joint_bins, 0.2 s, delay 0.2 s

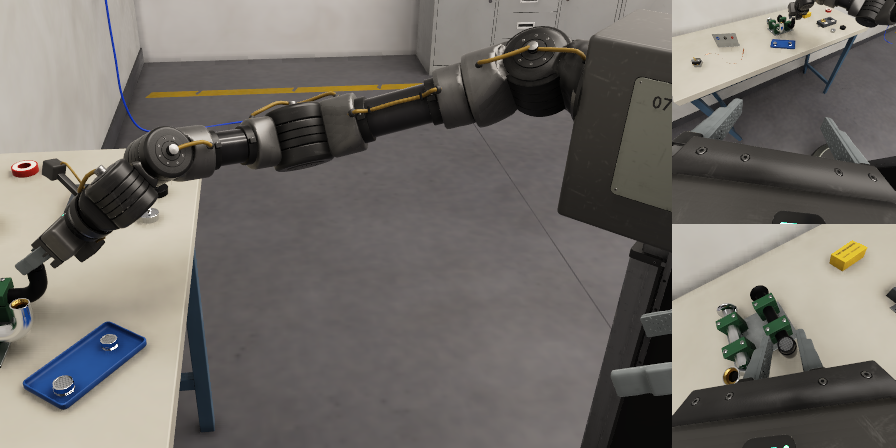R joints 50 55 -28 58 -34 -63 -87, 633 -772 104, 36 -69 -62, -89 -46 -1, 34. L joints 90 42 -68 117 -51 9 -96, 512 55 298, 18 -82 -54, -98 -10 -18, 110. Torso joints 731. Camera 1054 146 717, -67 -53 -52, -63 78 1

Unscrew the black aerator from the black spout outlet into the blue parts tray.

145 115 114 95 145 125 127 78 128 128 128 128 128 128 128 255 128
